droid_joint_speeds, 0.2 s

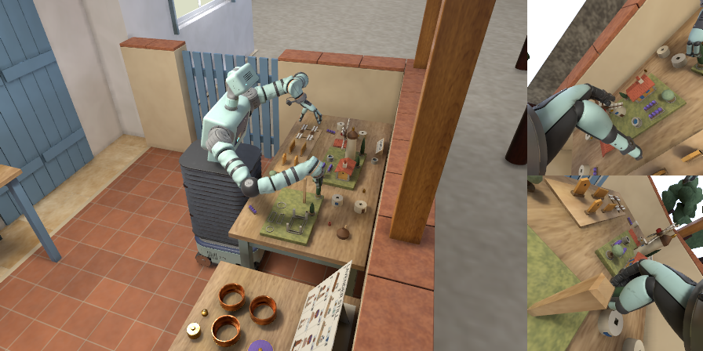R joints 65 54 -31 83 124 -95 -28, 594 -205 101, 13 -1 -99, 6 100 0, 10, tips 13 27 104, 20 51 105, 5 49 105. L joints 109 54 -55 117 122 -129 129, 486 70 291, 0 0 -100, -100 0 0, 81, tips 13 10 103, 18 -89 104, 3 -90 105. Torso joints 160. Base. Camera 797 -1606 1231, -26 75 -60, 95 30 -4

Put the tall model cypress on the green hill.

[-0.03, 0.00, 0.02, 0.02, -0.02, 0.03, -0.03, 1.00, 0.000, 0.000, 0.000, 0.000, 0.000, 0.000, 0.000, 0.000, 0.000, 0.00, 0.00, 0.00, 0.00, 0.00, 0.00, 0.00, 0.00, 0.000, 0.000, 0.000, 0.000, 0.000, 0.000, 0.000, 0.000, 0.000, 0.000, 0.000, 0.000, 0.00]
